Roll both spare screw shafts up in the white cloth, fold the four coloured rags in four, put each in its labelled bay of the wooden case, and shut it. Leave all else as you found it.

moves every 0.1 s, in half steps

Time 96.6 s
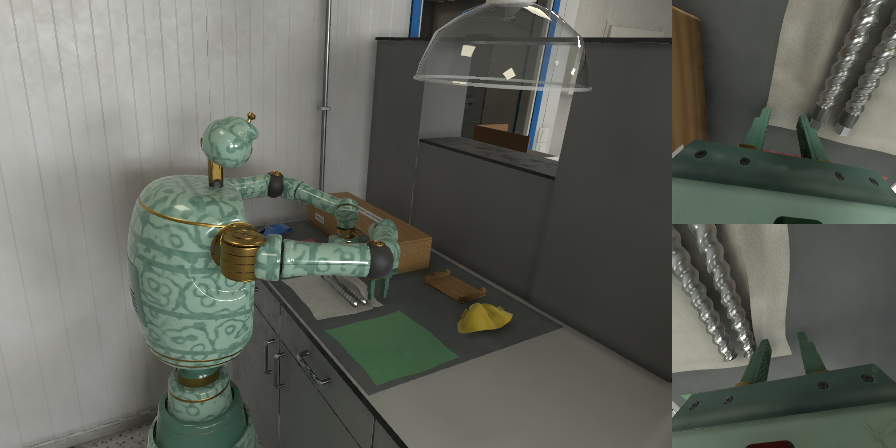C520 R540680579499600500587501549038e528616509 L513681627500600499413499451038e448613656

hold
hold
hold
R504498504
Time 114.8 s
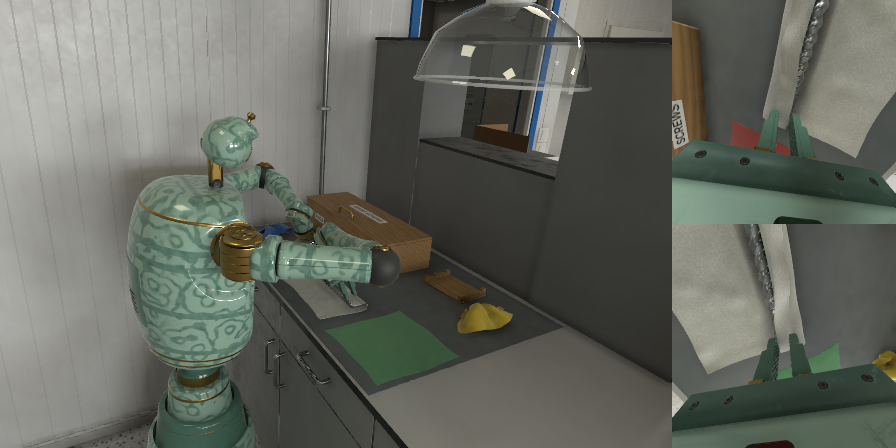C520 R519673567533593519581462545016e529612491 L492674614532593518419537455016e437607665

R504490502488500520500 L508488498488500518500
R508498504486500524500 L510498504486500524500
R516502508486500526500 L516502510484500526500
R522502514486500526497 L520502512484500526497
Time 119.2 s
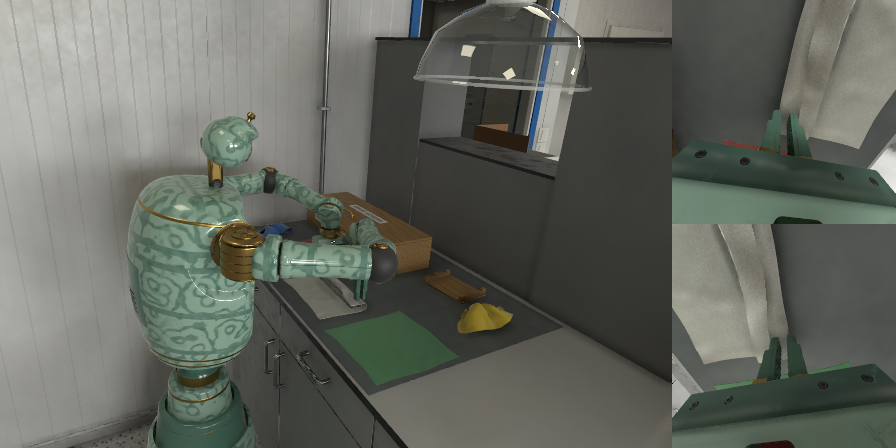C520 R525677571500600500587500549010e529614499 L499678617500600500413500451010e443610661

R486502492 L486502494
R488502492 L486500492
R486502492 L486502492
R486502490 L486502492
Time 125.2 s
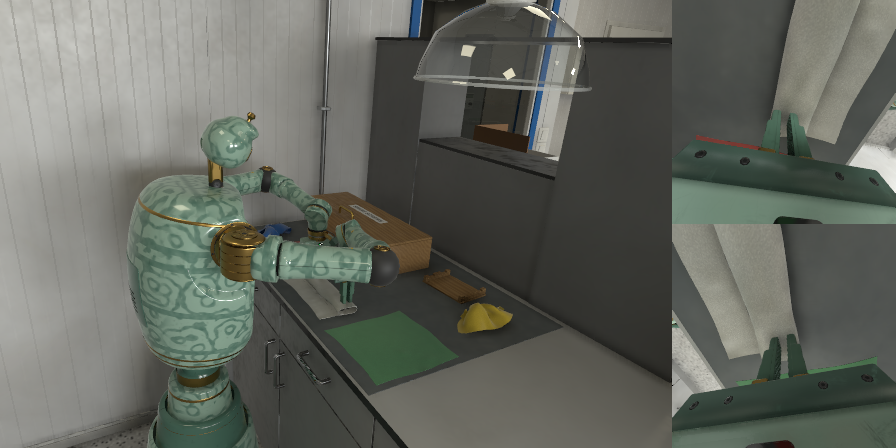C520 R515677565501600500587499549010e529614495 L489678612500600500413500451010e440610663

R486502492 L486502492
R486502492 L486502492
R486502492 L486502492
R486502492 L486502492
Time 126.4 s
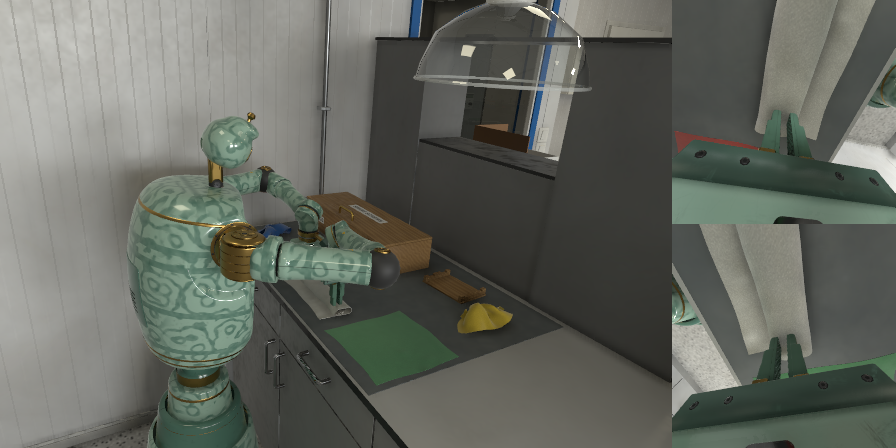C520 R507677561500600500587500549010e529614493 L481678607500600500413500451010e438611664

R486502492 L486502492
R486502492 L488502492
R486502492 L488500492
R486502492 L488502494
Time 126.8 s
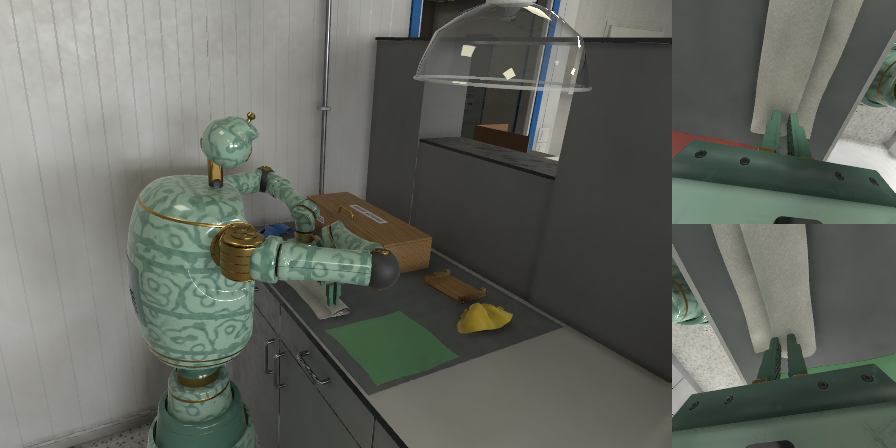C520 R505677560500600500587500549010e529614492 L479677606500600500413500451010e438611664

R488502492 L488502494
R488502492 L488500492
R486500492 L486500492
R486502492 L486502492
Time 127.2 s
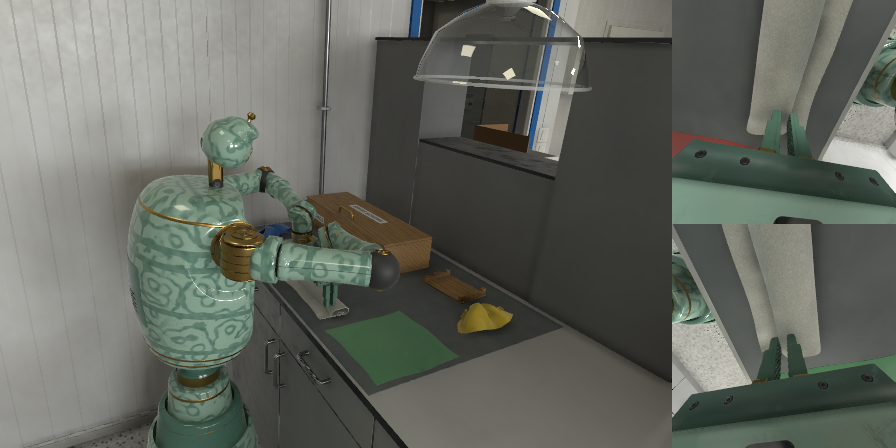C520 R502677558500600500587500549010e529614492 L476678605500600500413500451010e438611664

R486502492 L488500492
R486500492 L488500492
R488500492 L488502492
hold
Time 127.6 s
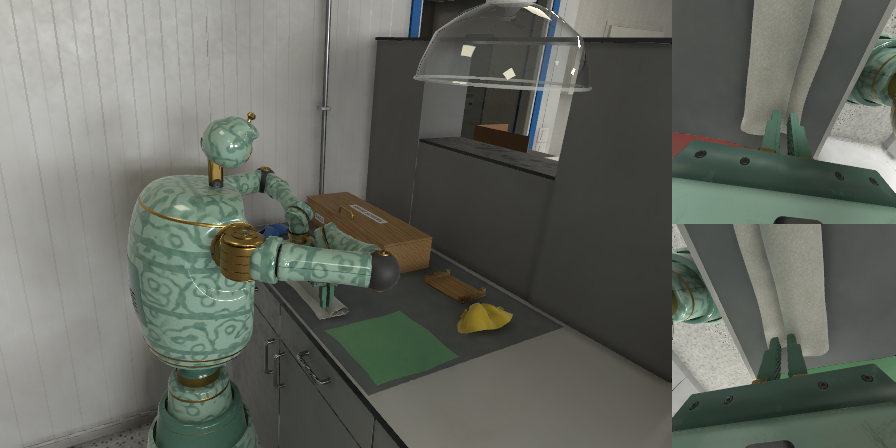C520 R500677557500600500587500549010e529615491 L474678603500600500413500451010e438611664

hold
hold
R500492500 L500492500
R500486500500502500500 L500484500
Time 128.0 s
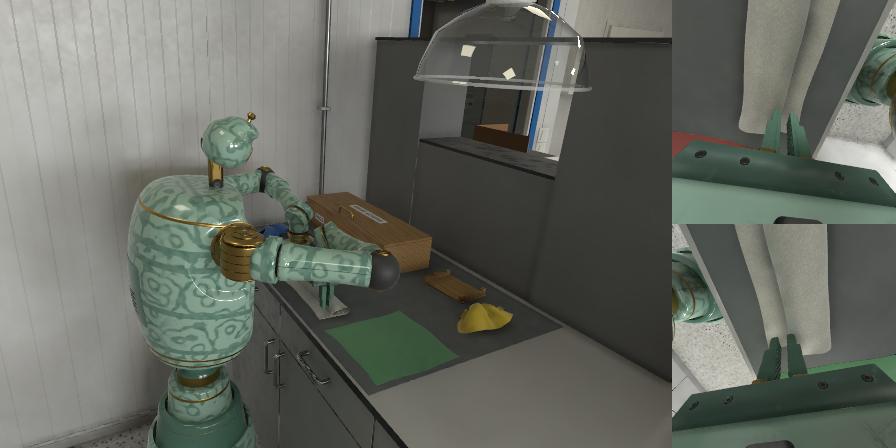C520 R500677557500600500587500549010e529615491 L474677603499600500413500451010e438611664

R502484502 L500484502
R504488504 L504488504
R514492508 L512492508
R522496512 L520496512
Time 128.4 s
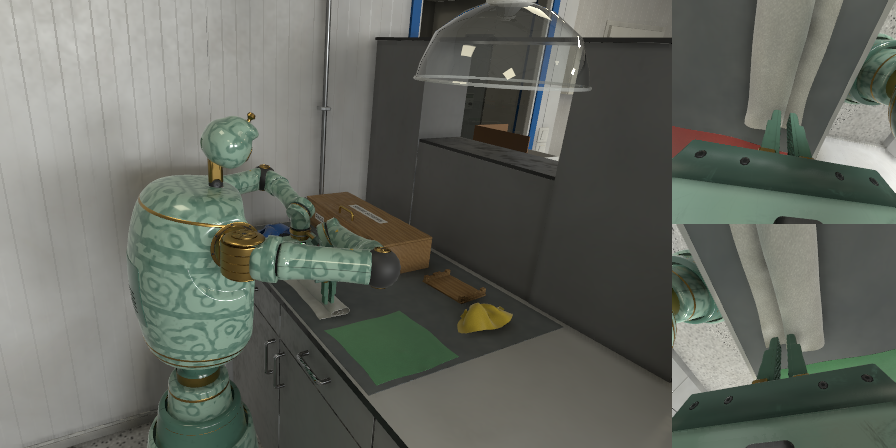C520 R502674558500600500588500548010e529613491 L476675604500600500413500451010e437609665

R530498518 L526498514
R534498520 L528498516
R532498518 L528498516
R528500516 L526500514
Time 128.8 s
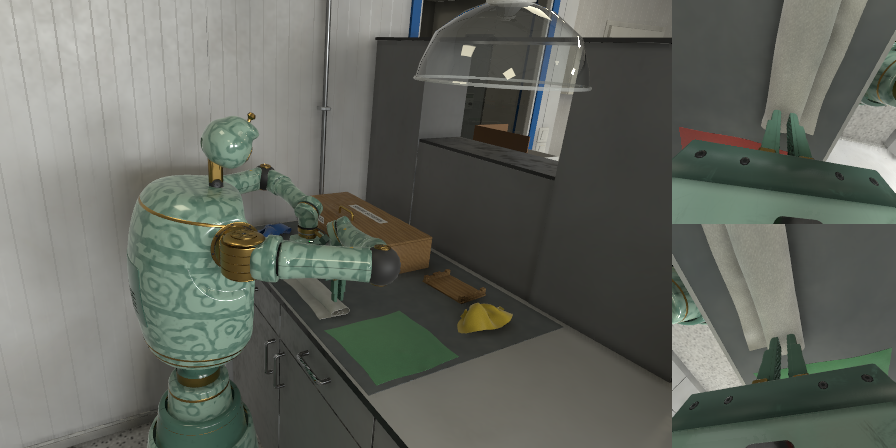C520 R508674562500600500588500548010e529612493 L481674607499600500413499451010e438609664

R520504512 L520504512
R514508508 L512508508
R508510504 L506510504
R504510502 L504510502
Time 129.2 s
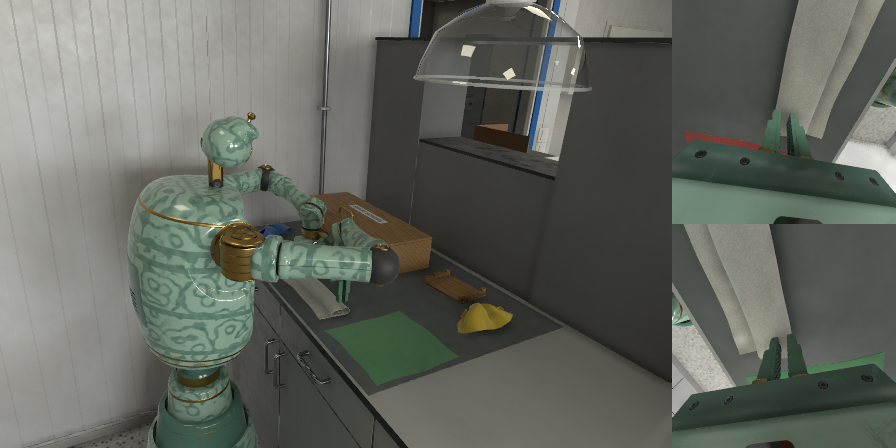C520 R512676564500600500588500548010e529613494 L485676609499600500413499451010e439609664

hold
hold
hold
hold
R498502500 L500500500
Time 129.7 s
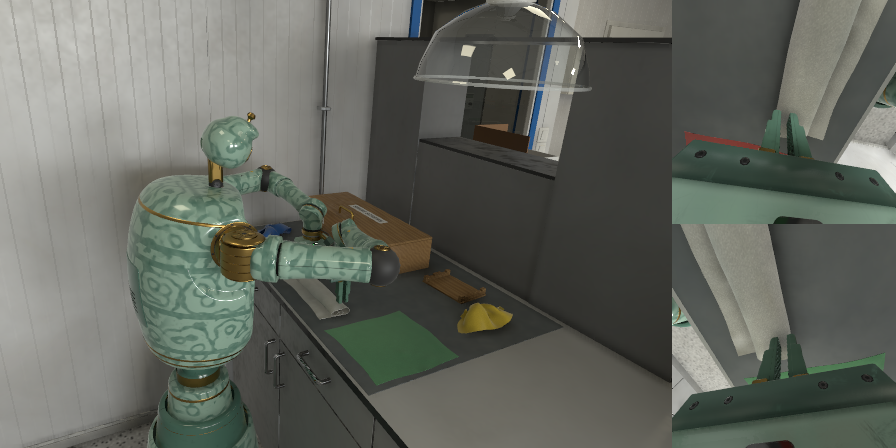C520 R512676564500600500588500548010e529613494 L485677609499600500413500451010e439610664

L500502500
R500502500
R500502500 L498502500
L498502500
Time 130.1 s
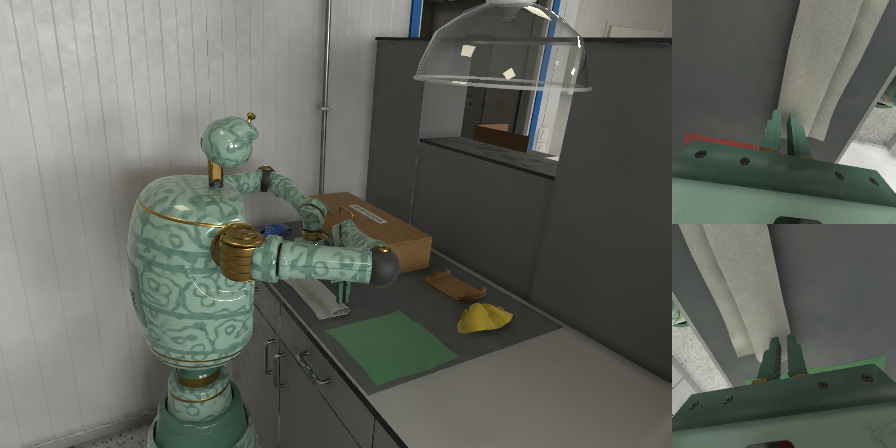C520 R512677564500600500588500548010e529613494 L485677609499600500413499451010e439610664

R498502498 L498502500
R498502498 L500502500
L500502498
R496504498 L496502496
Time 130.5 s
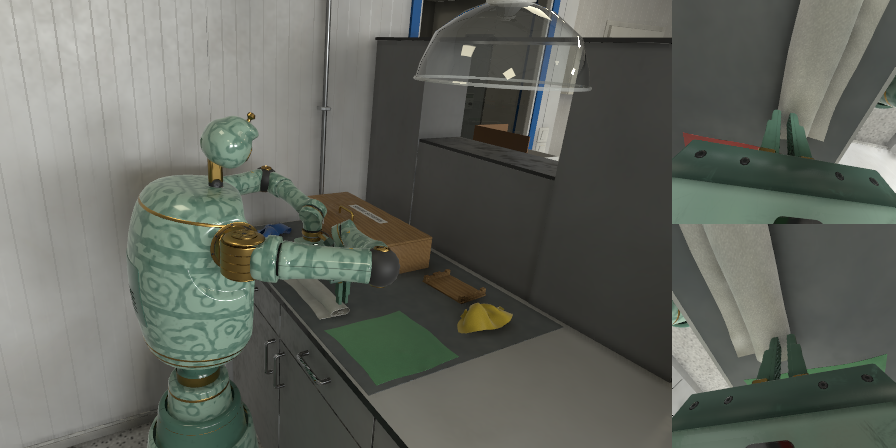C520 R512677564500600500588500548010e529614494 L485678609499600500413499451010e439610664

R492502494 L490502494
R488502492 L488502494
R486502492 L488500494
R486502494 L488502494
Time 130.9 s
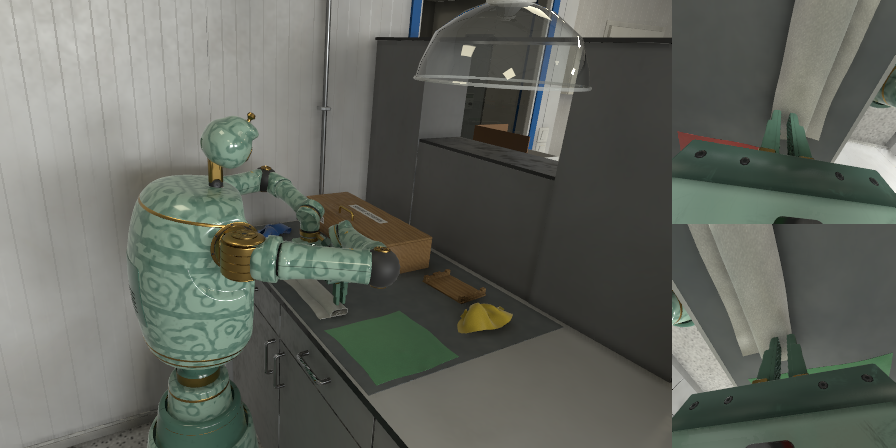C520 R510677563500600500588500548010e529614493 L483678608500600500413500451010e439610664

R488502494 L488502494
R488502492 L486502492
R488502492 L486502492
R488504492500500502500 L486502492
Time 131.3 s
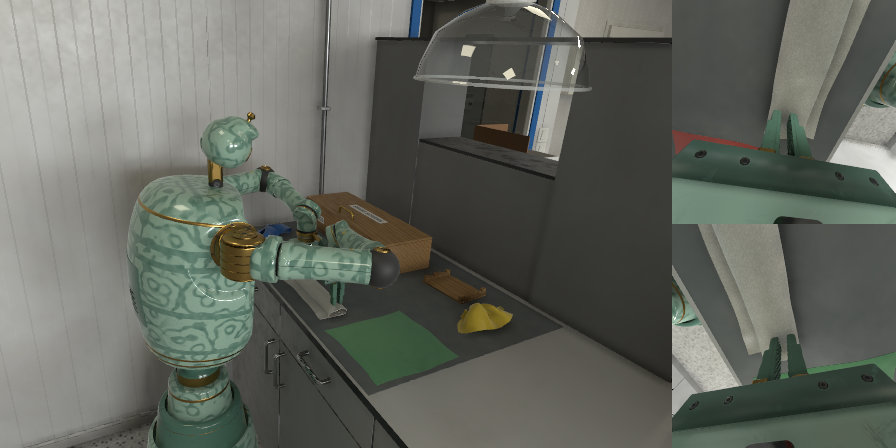C520 R508677561500600500588500548010e529614493 L481677607500600500413500451010e438610664

R488502492 L488502492
R488502492 L488502494
R488502494 L488502494
R488502494 L488500492
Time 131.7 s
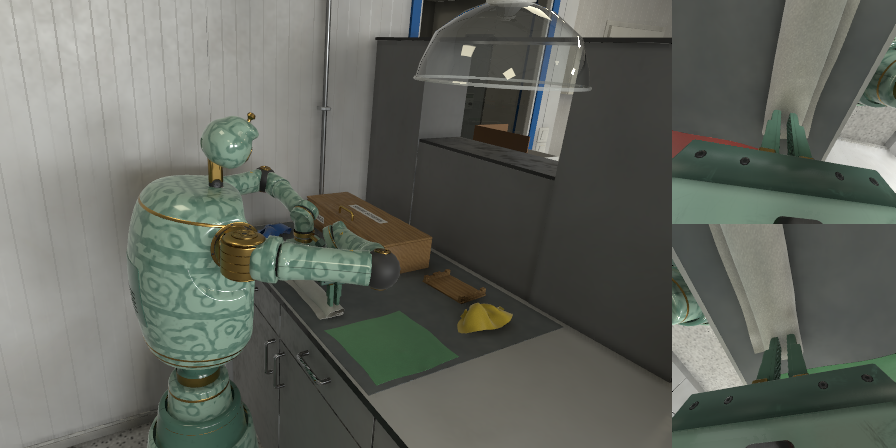C520 R505677560500600500588500548010e529614492 L478678606500600500413500451010e438611664

R488502492 L486500492
R488502492 L488502492
R488502492 L488502494
R488502492 L488502494
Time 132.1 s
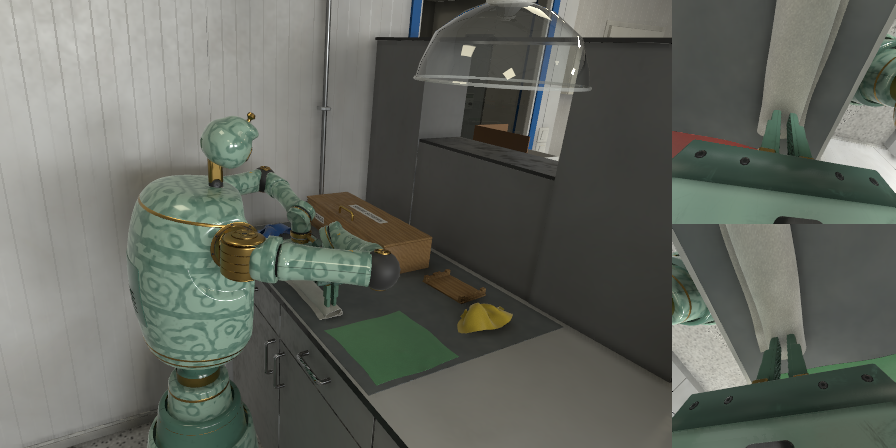C520 R503677559500600500588500548010e529614491 L476678604500600500413500451010e438611664

R488502492 L488502492
R488502492 L488500492
R488502494 L488500492
R488500494 L488502494
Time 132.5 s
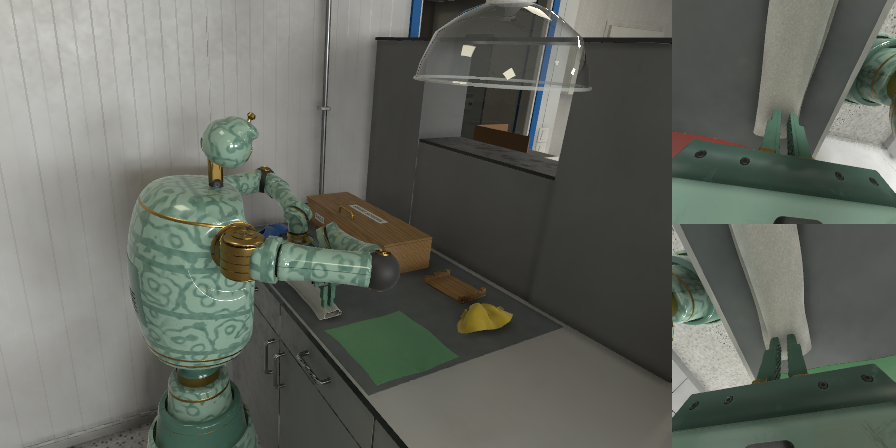C520 R500677557500600500588500548010e529615491 L473678603500600500413500451010e438611665

R486500492 L488502494
R488502492 L488502494
R488500494 L488502492
R488500494 L488502492
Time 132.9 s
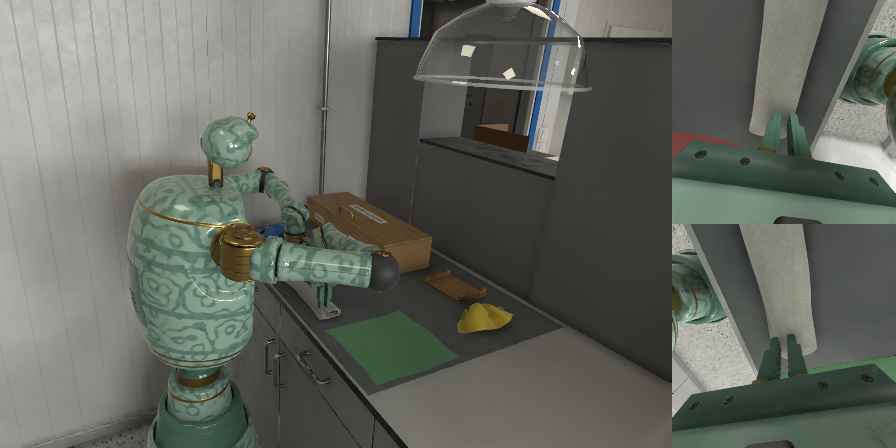C520 R498677556500600500588500548010e529615491 L471678602500600500413500451010e437611665

R488502494 L488502492
R488502492 L488502494
R490502492 L488502494
R488502494 L488502494
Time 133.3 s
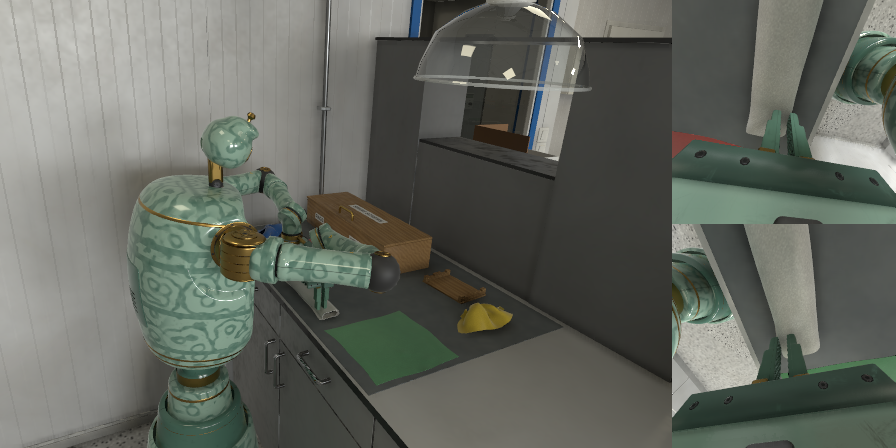C520 R496677555500600500588500548011e529615490 L469678600500600500413500451010e437612665

R488502494 L488502492
hold
R496502498 L496502498
hold
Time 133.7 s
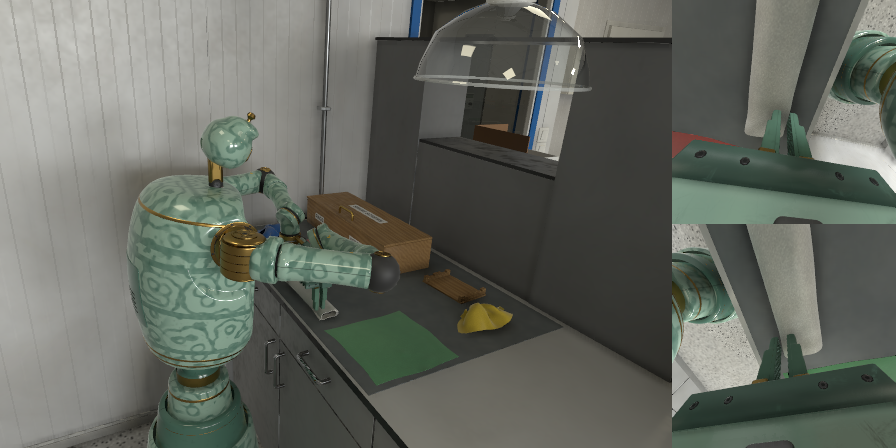C520 R495677554500600500588500548010e529615491 L468678600500600500413500451010e438612664

hold
R498494498 L498494500
R500486498 L498486500
R502484502500498500500 L502484502
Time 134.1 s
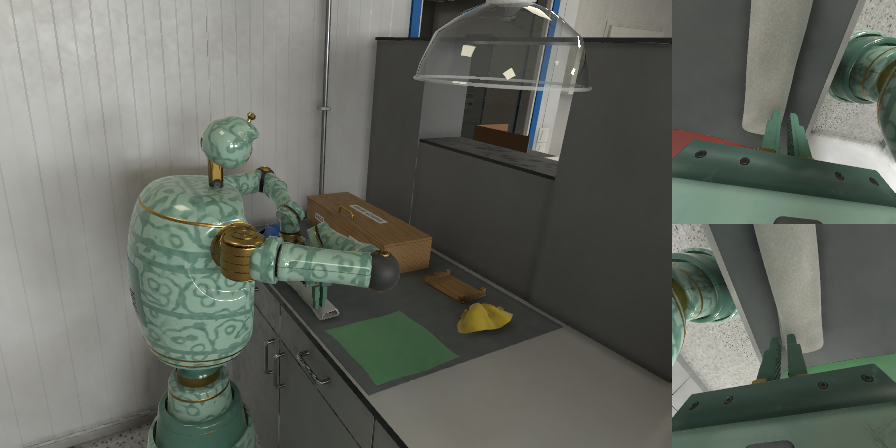C520 R495675554500600500588500548010e529615490 L467676600500600500413500451010e437611665

R506486504 L508486504
R518490510 L518492510
R528496516 L528496516
R532498518 L532498518
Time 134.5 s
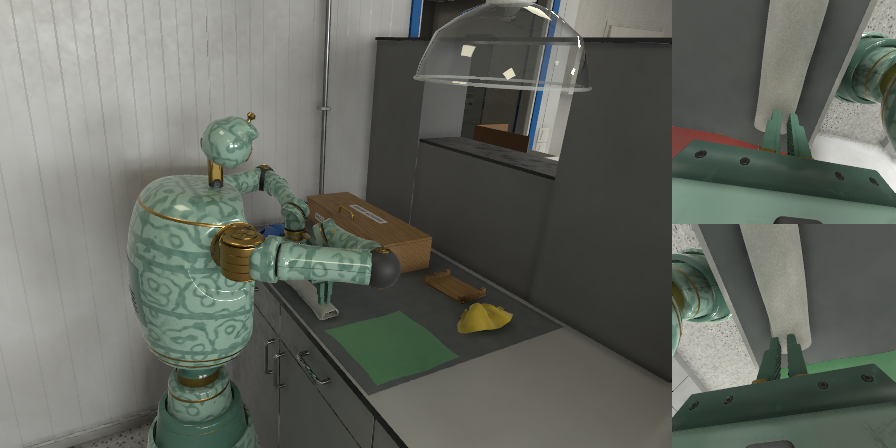C520 R499674557499600500587500549010e529613491 L472674602499600500413499451010e437610665

R532498518 L530498518
R524504514 L522504514
R514510508 L514510508
R506512504 L508512504
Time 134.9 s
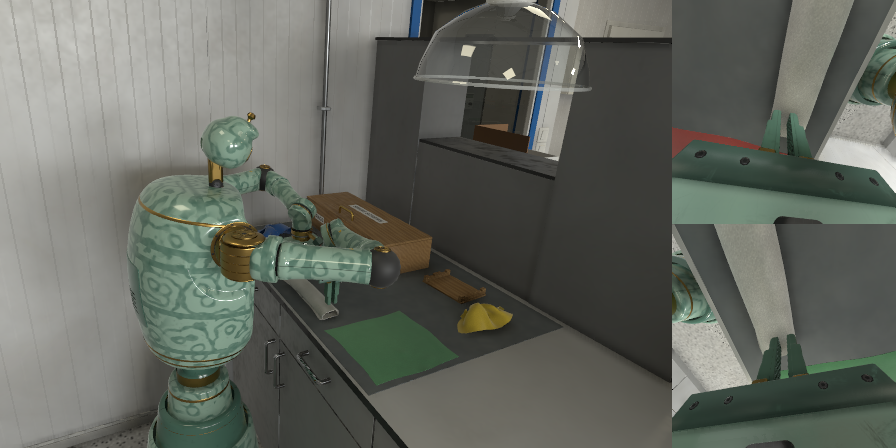C520 R504675559500600500587500549010e529613491 L477676605499600500413499451010e438610665

R504510502 L504510502
R502506500 L502506500
R500502500
hold
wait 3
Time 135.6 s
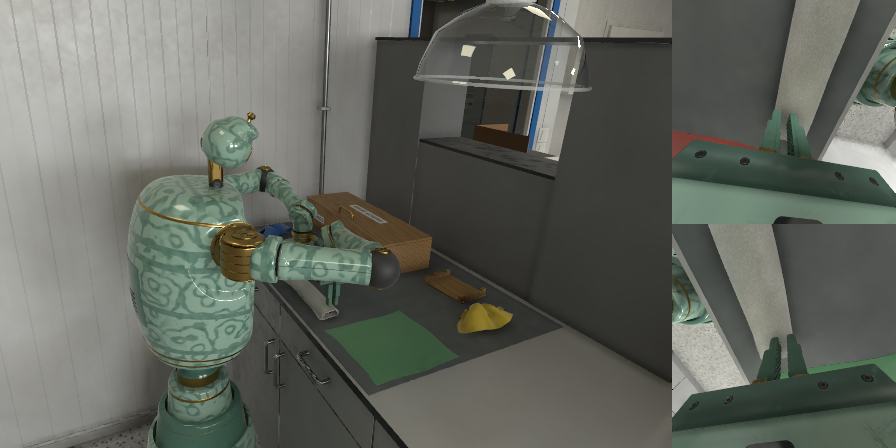C520 R504676559500600500587500549010e529614492 L477677605499600500413500451010e438610664

L498500500
R498502500 L498502500
hold
R500502500 L500502500
R500502498 L500502500
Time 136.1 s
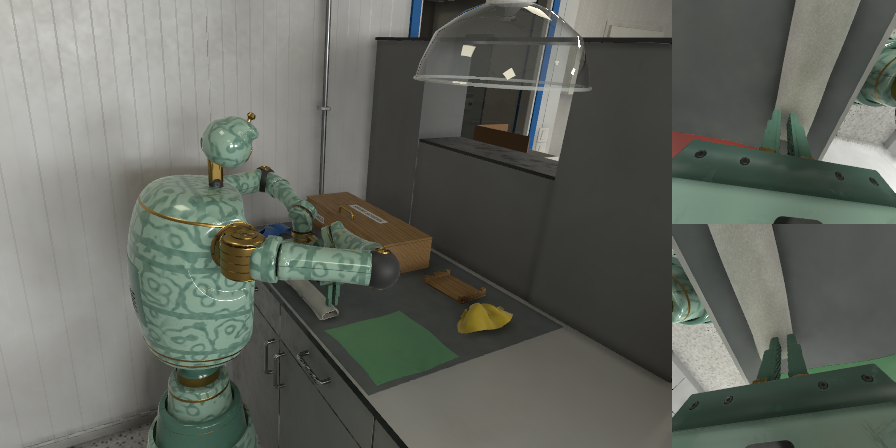C520 R504677559500600500587500549010e529614492 L477678605499600500413500451010e438611664

R500502498
R498502500 L498502500
R498502500 L498502498
R496504498 L496502496
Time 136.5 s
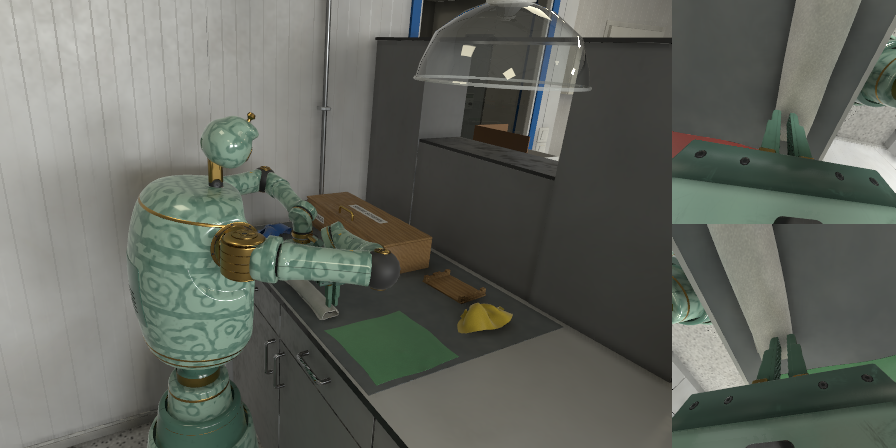C520 R504677559500600500587500549010e529614492 L477678605500600500413500451010e438611664

R492504494 L492502494
R488502492 L488502494
R488502492 L488502494
R488502494 L488502494
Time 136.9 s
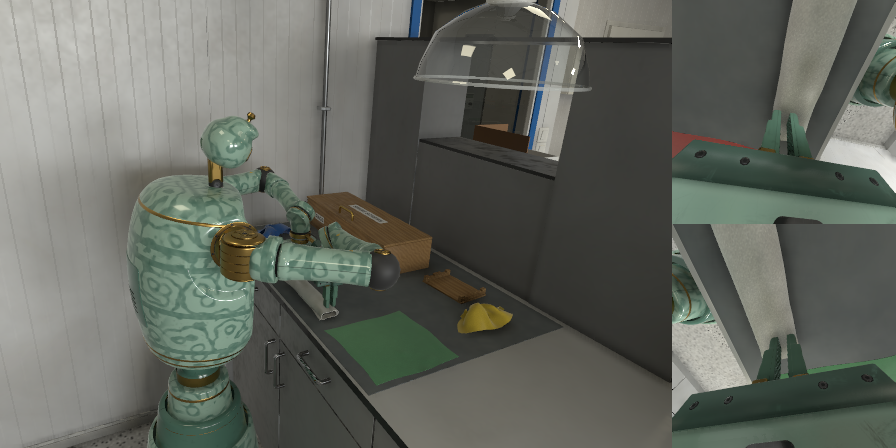C520 R502677558500600500587500549010e529614491 L475678604500600500413500451010e438611664

R488502494 L488502494
R488502492 L486502494
R488502492 L486502492498500500500
R488502492 L488502494
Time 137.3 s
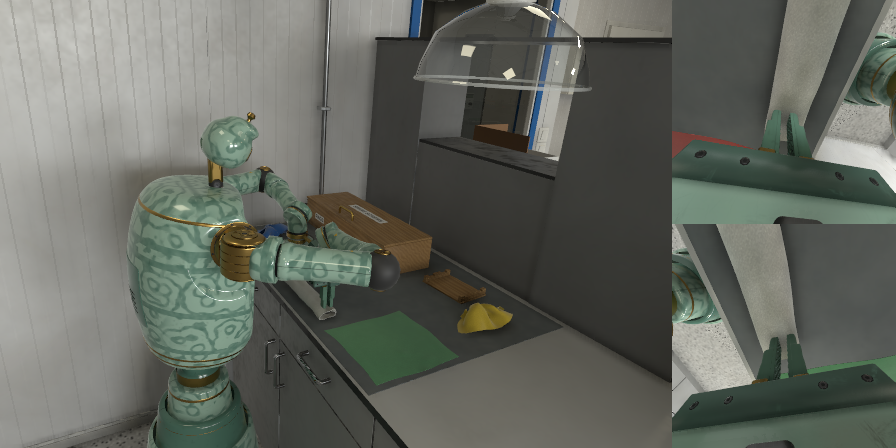C520 R500677557500600500587500549010e529614491 L473677603500600500413500451010e437611665

R488502494 L488504494
R488504494 L488504494
R488502492 L488502494
R488502492 L488502494
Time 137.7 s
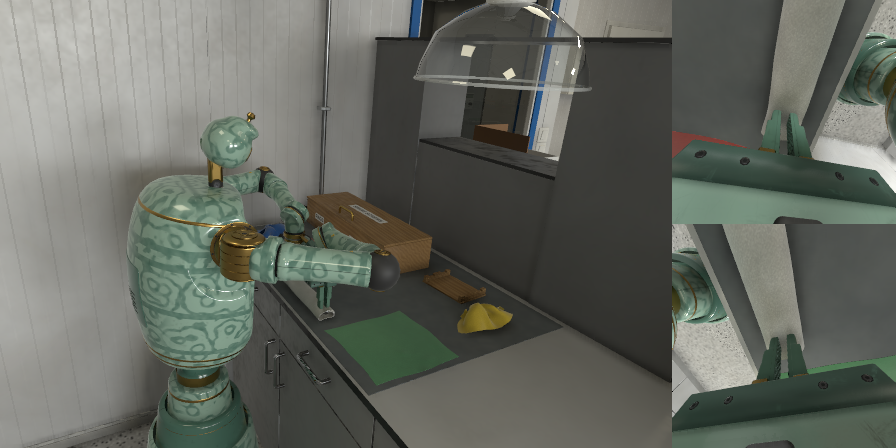C520 R498677556500600500587500549010e529614491 L471677602500600500413500451010e437611665

R490502494 L488502494
R490502494 L488502494
R488502494 L488502494
R488502492 L488502494
